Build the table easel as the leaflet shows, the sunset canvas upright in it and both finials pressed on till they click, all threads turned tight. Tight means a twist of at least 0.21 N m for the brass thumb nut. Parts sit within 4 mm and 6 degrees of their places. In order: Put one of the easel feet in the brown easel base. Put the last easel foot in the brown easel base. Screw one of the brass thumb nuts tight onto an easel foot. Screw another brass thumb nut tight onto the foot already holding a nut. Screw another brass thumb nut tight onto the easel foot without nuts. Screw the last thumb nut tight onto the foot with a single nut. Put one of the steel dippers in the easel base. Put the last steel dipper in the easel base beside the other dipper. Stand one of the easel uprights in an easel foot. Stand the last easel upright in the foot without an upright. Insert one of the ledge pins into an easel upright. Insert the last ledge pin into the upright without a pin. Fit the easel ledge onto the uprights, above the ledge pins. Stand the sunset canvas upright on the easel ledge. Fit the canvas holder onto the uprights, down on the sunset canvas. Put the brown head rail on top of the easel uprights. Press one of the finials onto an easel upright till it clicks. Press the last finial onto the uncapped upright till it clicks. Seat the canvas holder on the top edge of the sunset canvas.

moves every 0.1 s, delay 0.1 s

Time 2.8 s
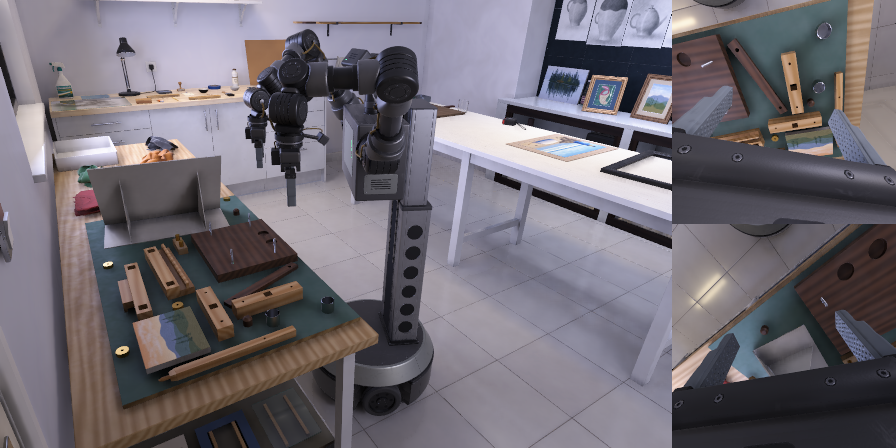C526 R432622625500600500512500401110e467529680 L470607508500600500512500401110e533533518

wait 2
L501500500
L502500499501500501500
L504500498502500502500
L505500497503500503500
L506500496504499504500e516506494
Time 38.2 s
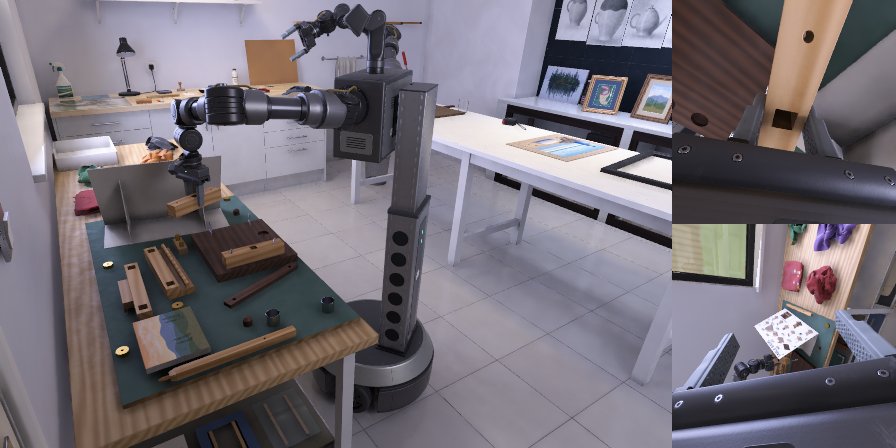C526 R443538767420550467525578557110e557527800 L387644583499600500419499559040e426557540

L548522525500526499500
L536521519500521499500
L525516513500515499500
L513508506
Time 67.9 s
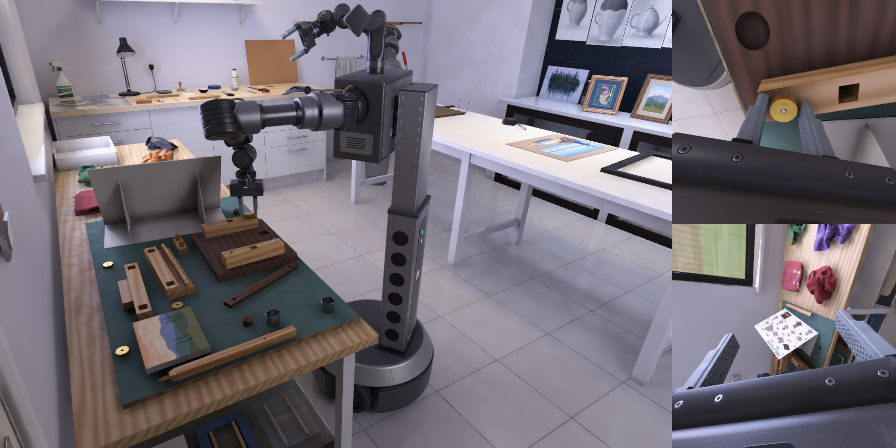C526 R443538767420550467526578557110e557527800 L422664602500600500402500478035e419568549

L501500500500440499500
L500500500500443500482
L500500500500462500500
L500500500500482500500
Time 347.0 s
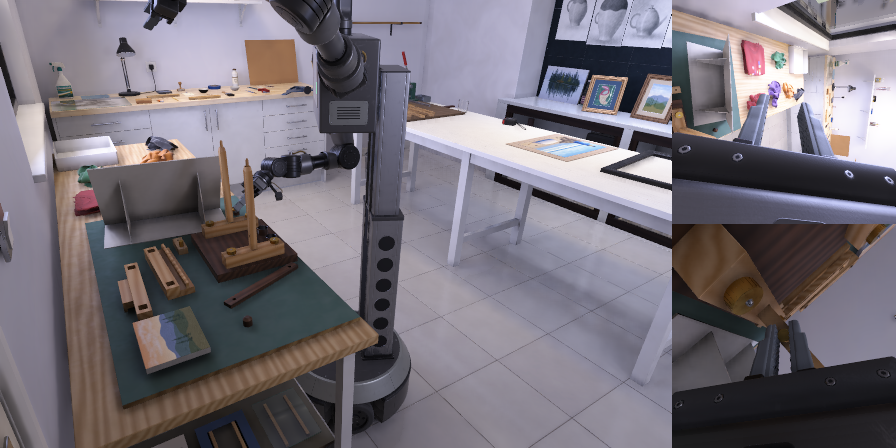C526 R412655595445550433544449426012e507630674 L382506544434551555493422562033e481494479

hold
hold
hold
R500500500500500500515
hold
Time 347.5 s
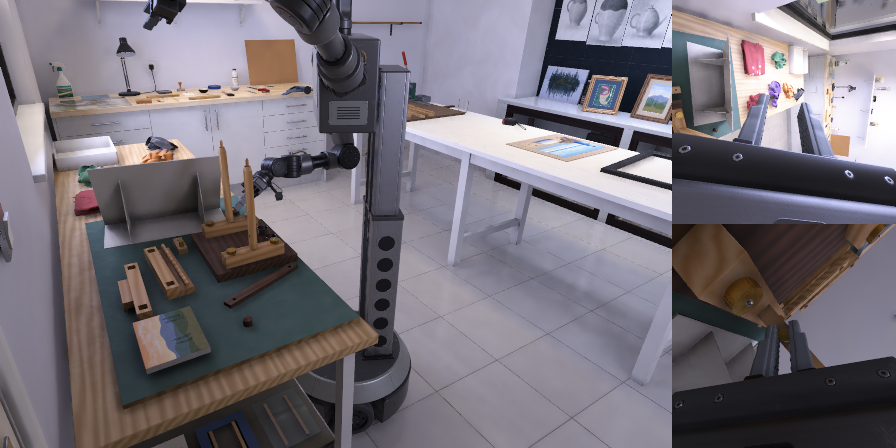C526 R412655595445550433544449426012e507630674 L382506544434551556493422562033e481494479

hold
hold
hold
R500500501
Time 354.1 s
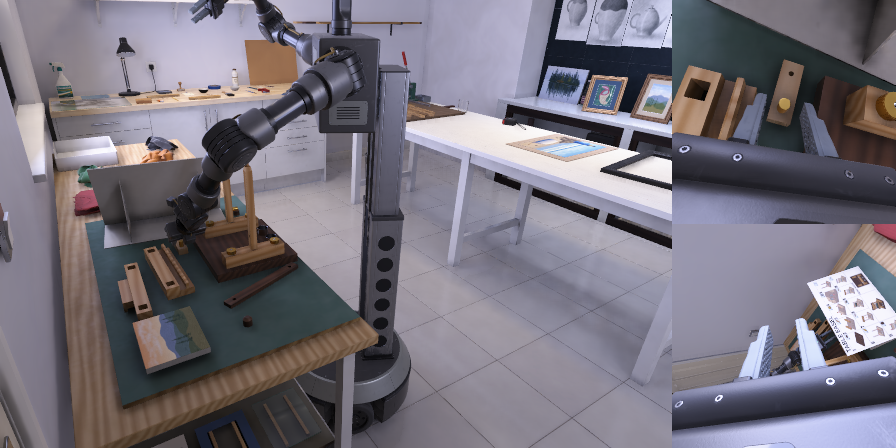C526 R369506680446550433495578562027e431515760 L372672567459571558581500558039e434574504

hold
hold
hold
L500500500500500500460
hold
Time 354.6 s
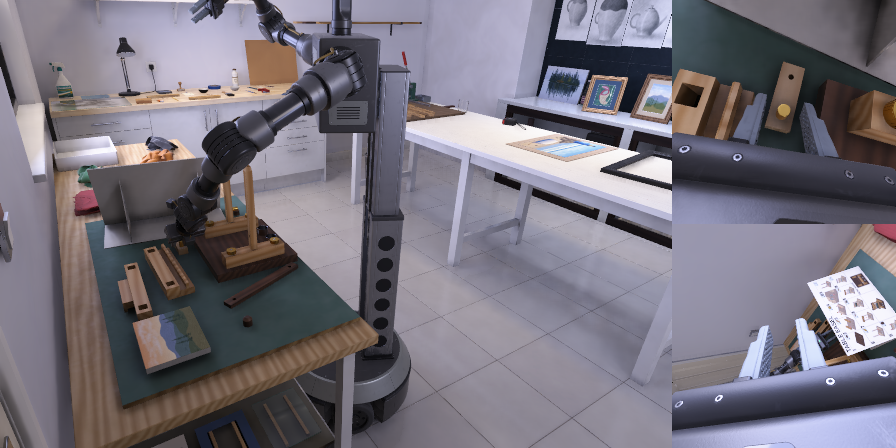C526 R369506680446550433495578562027e431515760 L372673568459571557581500558039e434575505

hold
hold
hold
hold
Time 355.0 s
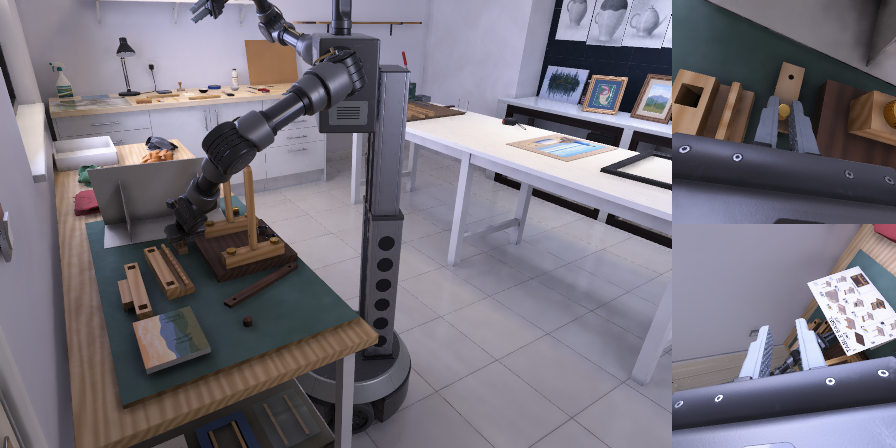C526 R369506680446550433495578562027e431515760 L372673568459571557581500558013e434575506

L500499500
L500497500
L500493499
L500488499
L500485500
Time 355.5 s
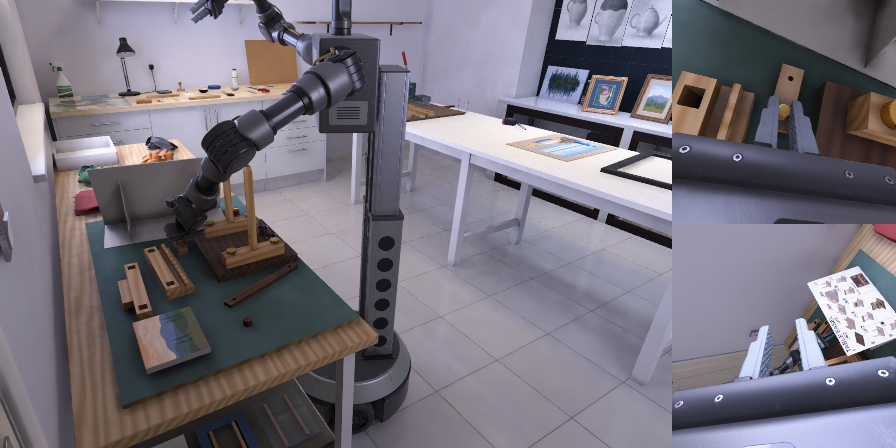C526 R369506680446550433495578562027e431515760 L372671568459571557581500558012e434573504

L500483500
L500483500
L501484500
L501486500501500500500
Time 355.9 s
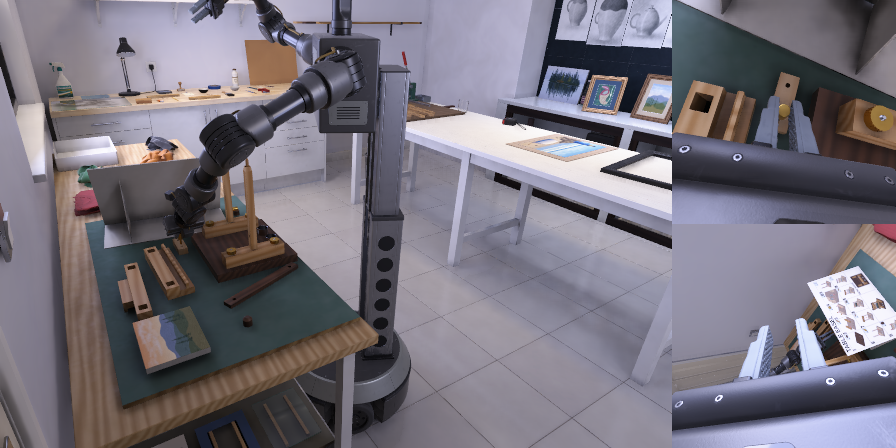C526 R369506680446550433495578562027e431515760 L372665568459571557581500558012e434570502

L500490500
L500494500
hold
hold
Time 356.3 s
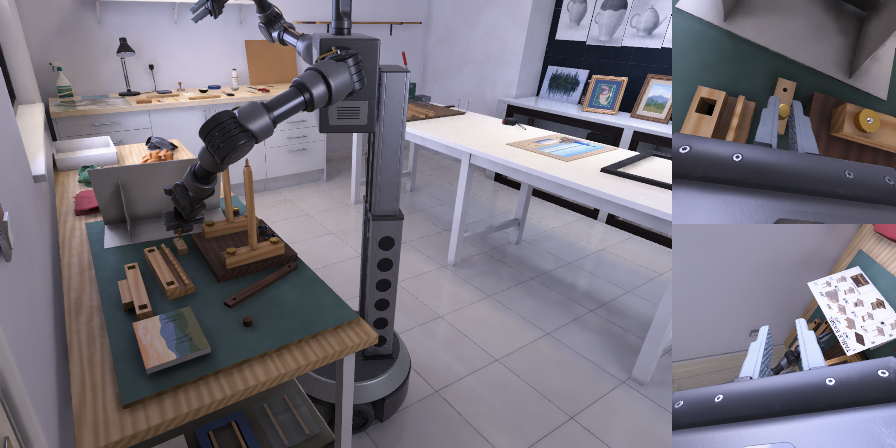C526 R369506680446550433495578562027e431515760 L372662568459570558581499558012e434567500

hold
B500500501
B500500508
B500500521
R500500498 L500500498 B500500536
R499500496501499500500 B500500550
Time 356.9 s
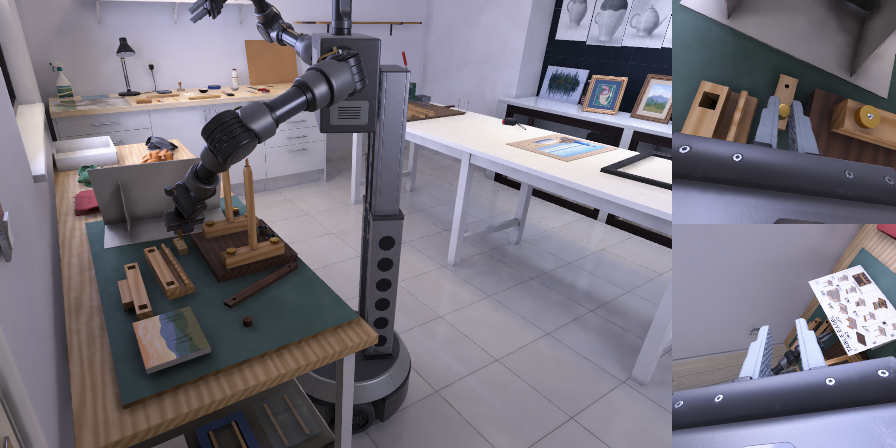C526 R367506675449550430492578562027e424515755 L374662563457571556579500561012e441567496

L501500496 B500500561
R500499496 B500500569
R501499498 L501500499500499500500 B500500575
B500500576
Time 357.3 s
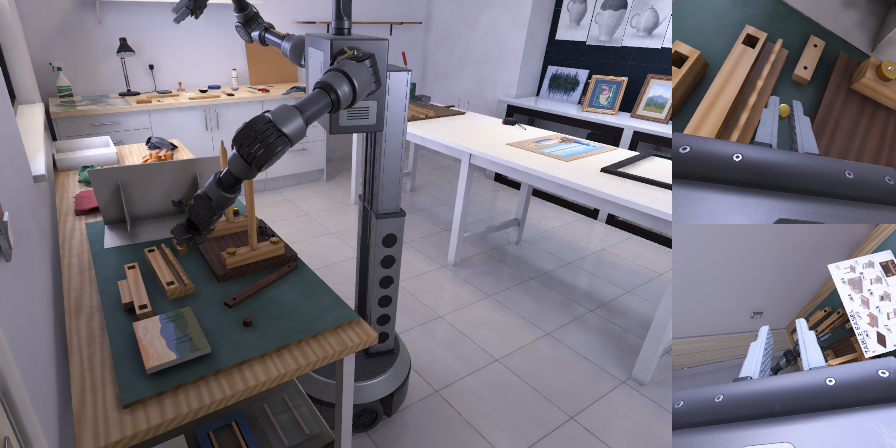C526 R361506651461551423482578561027e407515741 L385662542449571549569499573012e460567487

B500500574
B500500568
B500500561
B500500549
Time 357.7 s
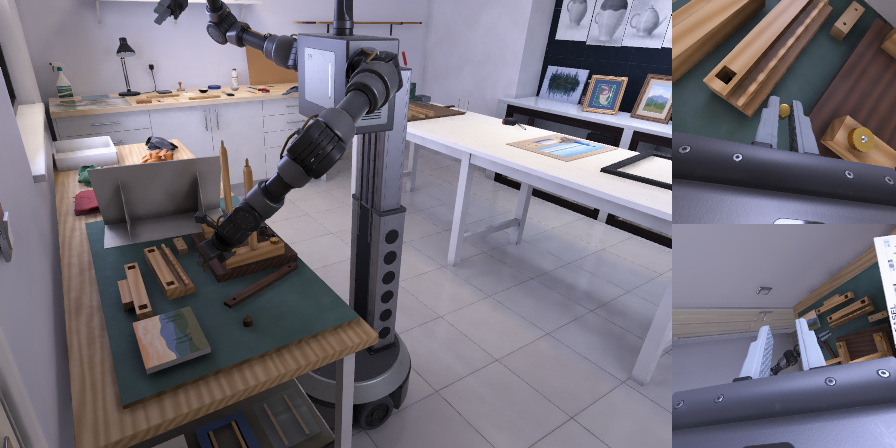C526 R360506614479551416469577555027e381515710 L409662514438571535549499587012e497567478

R500500502 B500500536
R500500503 L500499502 B500500520
L499499502
R499500504 L498499503499501500500
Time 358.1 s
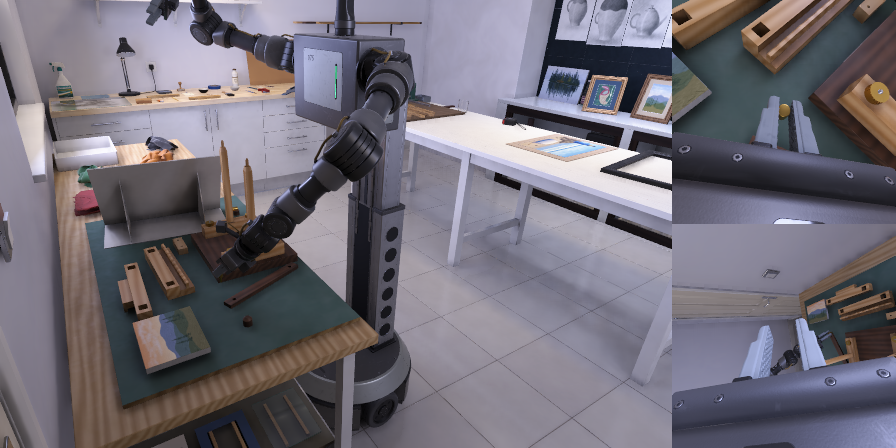C526 R362506600487551415464577552027e376515701 L419662505435570530541499591012e507567477

hold
hold
hold
hold
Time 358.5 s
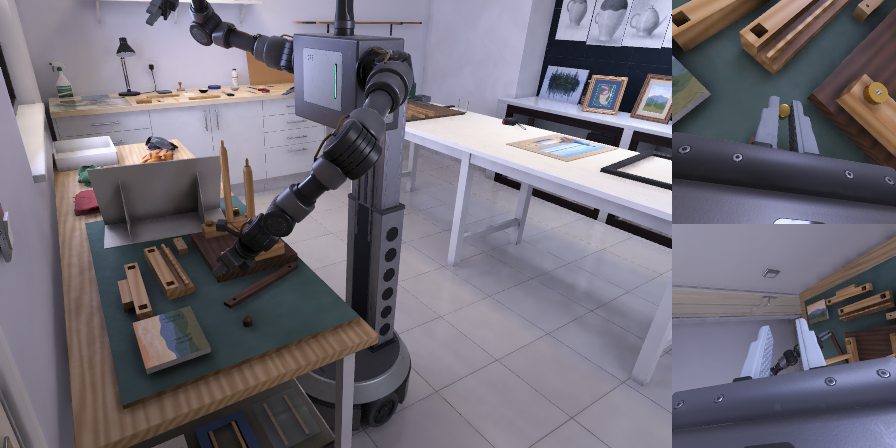C526 R361506602487551415464578552027e376515701 L419662506436571530542500591012e507567478

L503499500504497499500
L505499501509493499500
L510498501517486497500
L513498501524481496500
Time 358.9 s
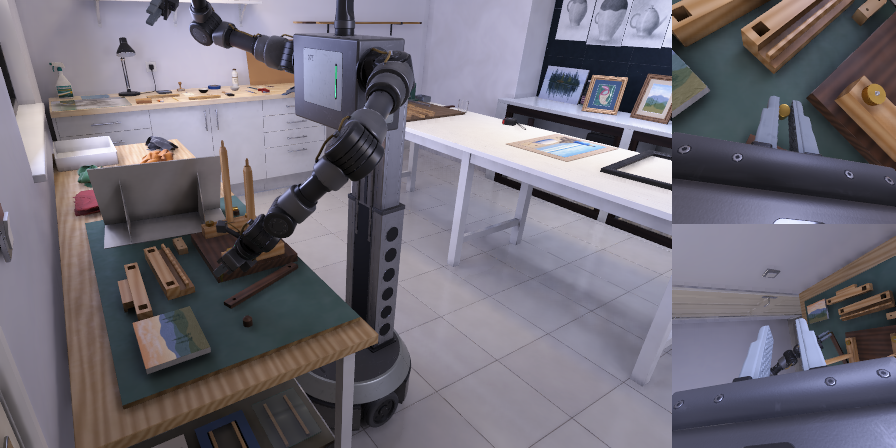C526 R361506601487551415464578552027e376515701 L420662506435569531537493593012e510568477

L516497501529478495500
L517497502531477495500
L517496503532476494500
L516495504532476493500
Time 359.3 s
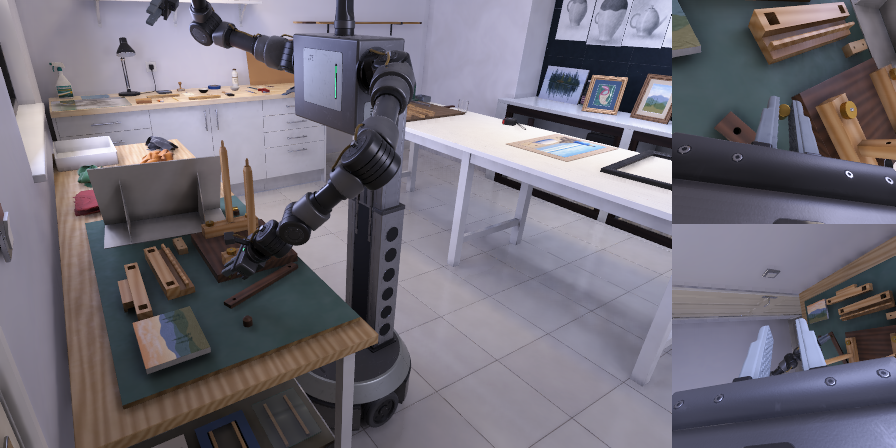C526 R361506601487551415464578552027e376515701 L425661506430562535512461592012e518572476

L515495505532475492500
L515495506531476492500
L515496507531476492500
L514495507532476492500
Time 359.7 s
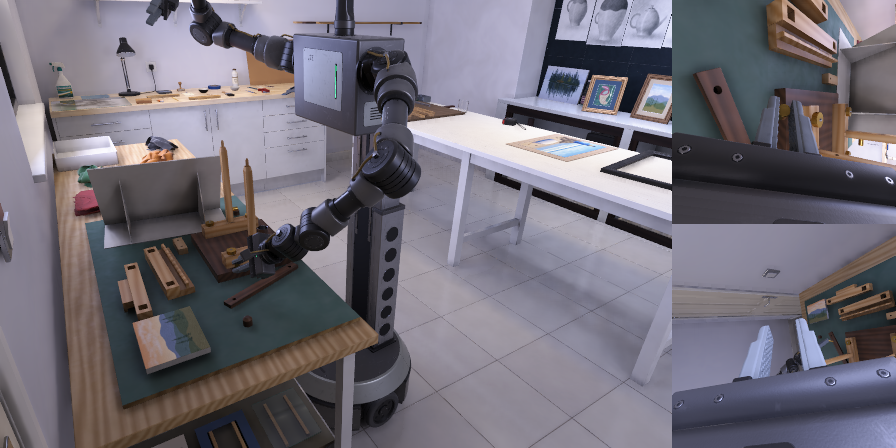C526 R361506602487551415464578552027e376515701 L431659508424555536480428566012e529577477

L513495509532476492500e521508503
L513495510532477492500
L512495512532477491500
L512495513533477491500
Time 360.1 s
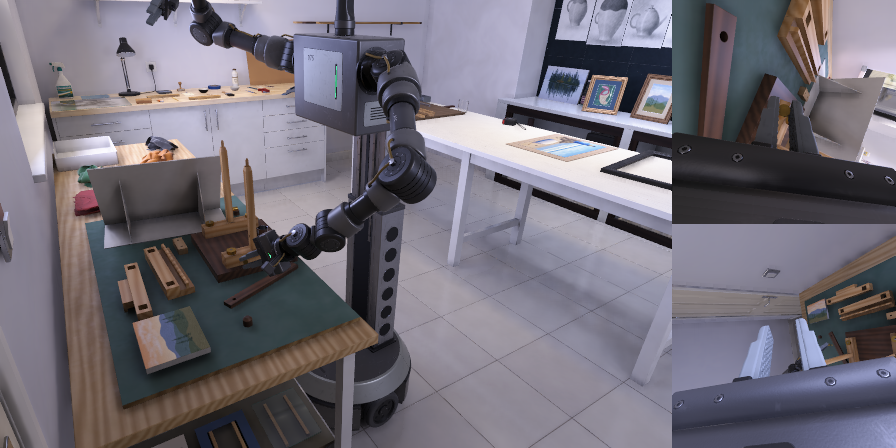C526 R361506601487551415464578552027e376515701 L436657512418548532455412516012e540581479

L511495514532477491500
L512496514532476491500
L511497515531476491500
L510497517532476492500
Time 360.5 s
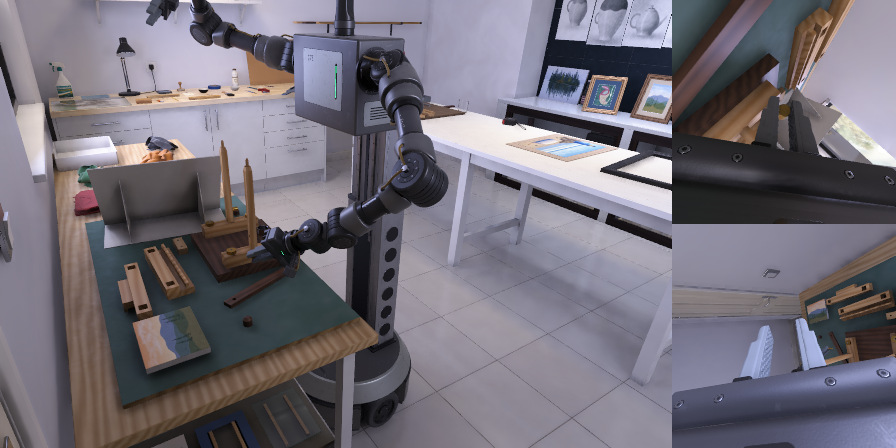C526 R361506601487551415464578552027e376515701 L441655517415545526448422464012e547585481

L509497518532476492500
L508498520532476492500
L507498521531476492500
L508499523531476492500e505514511
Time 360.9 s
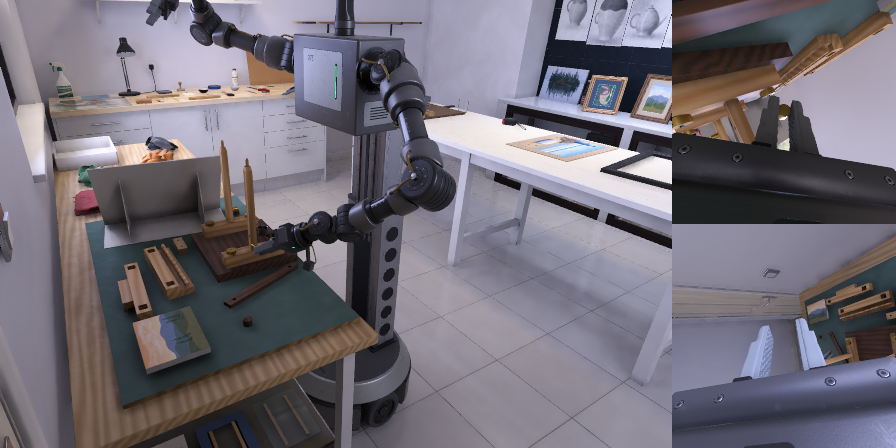C526 R361506601487551415464578552027e376515701 L444654523413545518457447427012e551589484

L507499525531475492500
L507500526531475492500
L506500528531475493500
L505500529530475493500
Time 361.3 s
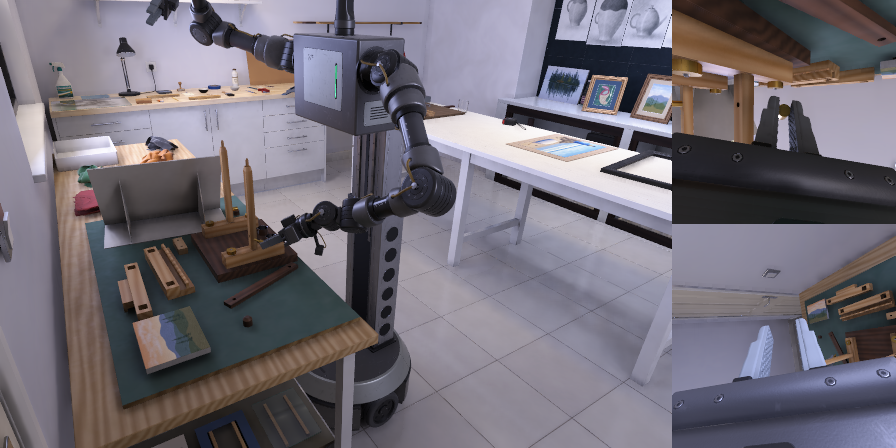C526 R361506601487551415464578552027e376515701 L446654532413549509482487403012e552595489

L504501531530474493500
L504502532529473493500
L503503533528474494500e495535536
L503503533525475494500e494534539
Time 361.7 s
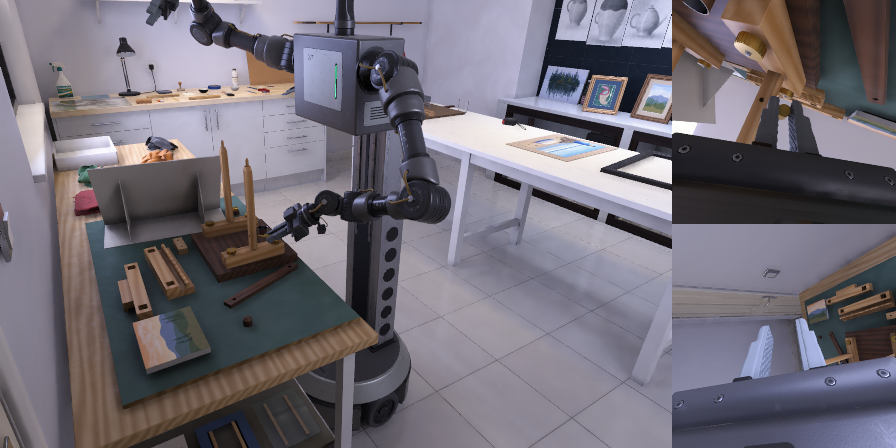C526 R361506601487551415464578552027e376515701 L448655545417556500521530407012e552609502

L502503526520480496500e494528535
L501502519514486497500e497520529
L500502509507493499500
hold
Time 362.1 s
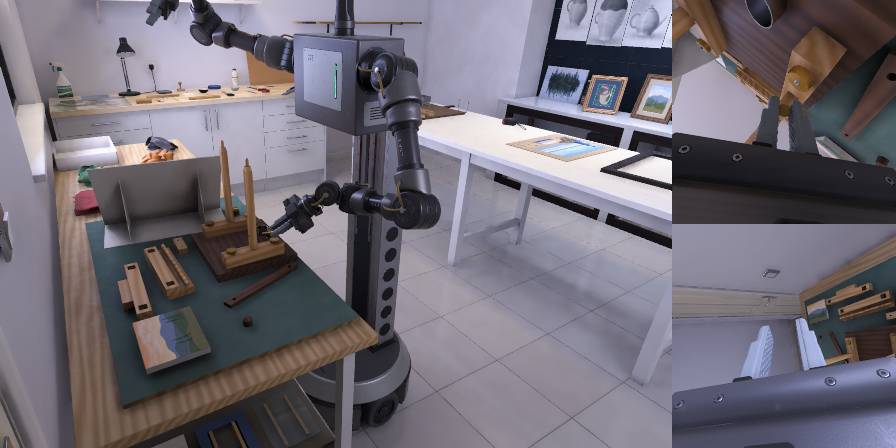C526 R361506602487551415464578552027e376515701 L449656554420560495542549423012e550617511

L500500500
L500500500500500500500
hold
hold
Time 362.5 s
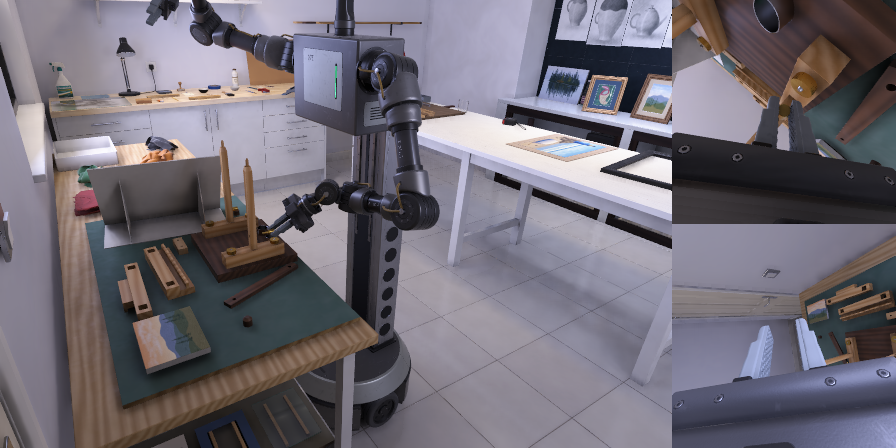C526 R361506601487551415464578552027e376515701 L449656555421561494544550426012e550618513

L499499499
L497499498
L495500497
L494500497
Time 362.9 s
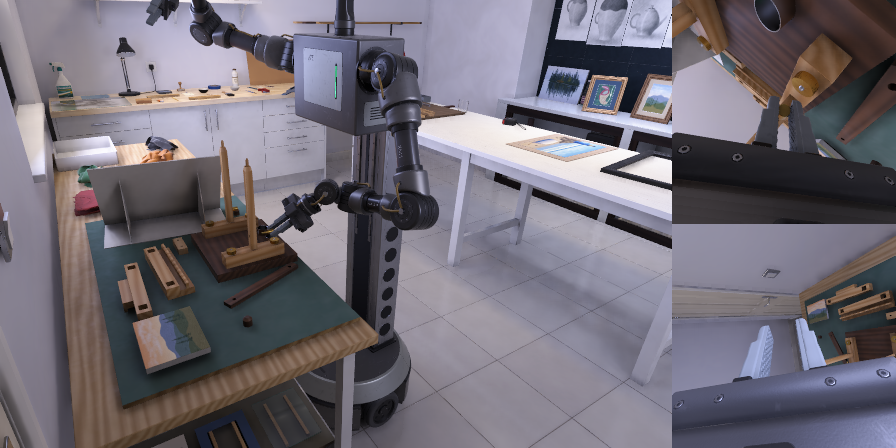C526 R361506602487551415464578552027e376515701 L448656555421561494544550426012e550618513

L494500497500500499500
L495500498
L495500497
L495500497
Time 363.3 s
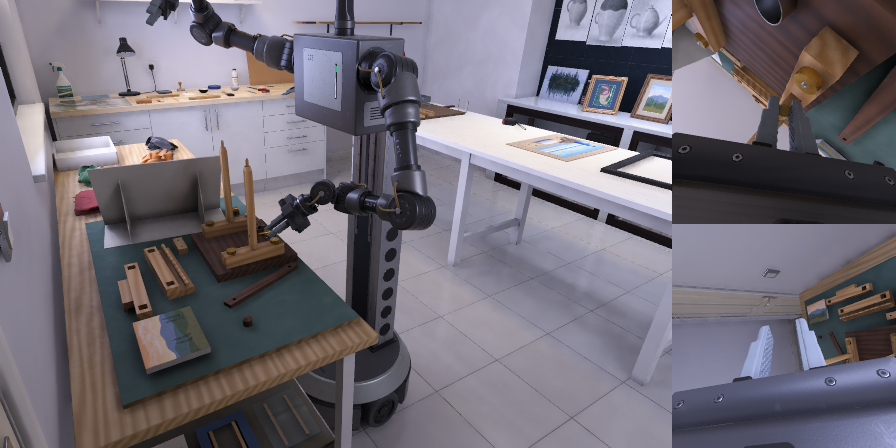C526 R361506601487551415464578552027e376515701 L446656554421562494545550426012e548617512

L494499497
L494500497
L494500497
L495500497
